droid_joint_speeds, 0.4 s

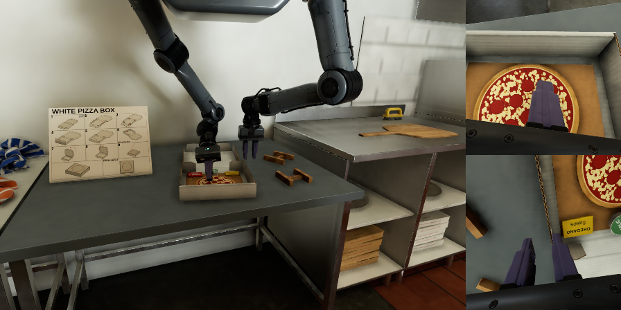R joints -20 15 -27 104 -6 -75 36, 276 -145 98, 9 0 -100, 1 100 0, 26. L joints 44 -13 -127 31 -69 30 130, 183 24 46, -72 0 -69, 12 98 -12, 0. Torso joints 681. Base. Camera -804 90 461, 94 -14 -31, -14 -99 2

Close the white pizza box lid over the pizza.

[0.52, -0.26, 0.17, -0.50, -0.11, 0.02, -0.15, 0.72, 0.00, 0.00, 0.00, 0.00, 0.00, 0.00, 0.00, 0.99, 0.000, 0.000, 0.000, 0.000]
